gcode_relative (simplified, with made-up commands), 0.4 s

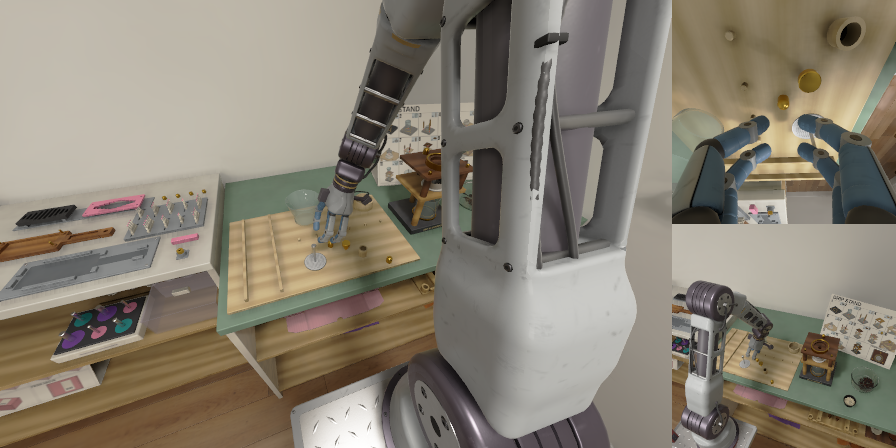R 747 54 872, 0 34 -94, -100 1 0, 31, tips 18 -23 146, 18 23 146, -18 24 147, -18 -23 147. Head -18 43. Camera 315 164 1313, 70 -23 -68, -31 -95 0

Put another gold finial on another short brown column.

G91 G1 X0.8 Y-0.4 Z-7.1 A0.0 B0.0 C0.0 S31.0
